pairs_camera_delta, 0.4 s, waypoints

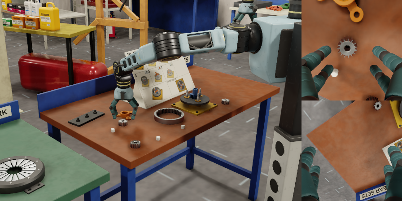R 494 -376 1945, -1 93 37, -96 9 -25, 112, tips 19 -66 131, 19 66 131, -19 66 131, -19 -66 131. L -117 63 1654, 0 93 38, 100 3 -7, 66, tips 19 41 131, 19 -41 131, -19 -41 131, -19 40 131. Base. Camera 723, 1 -93 -37

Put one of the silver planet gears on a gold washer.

R: position x=+0 y=+0 z=+0 rotation rx=+0.0 ry=+0.0 rz=+0.1 | L: position x=-10 y=+10 z=-2 rotation rx=-0.1 ry=-0.2 rz=+0.5 grip=+1 thumb thumb_x=+0 thumb_y=+0 thumb_z=+0 index index_x=+0 index_y=+0 index_z=+0 middle middle_x=+0 middle_y=+0 middle_z=+0 ring ring_x=+0 ring_y=+0 ring_z=+0 | base forward=+0 left=+0 turn_left=+0.0
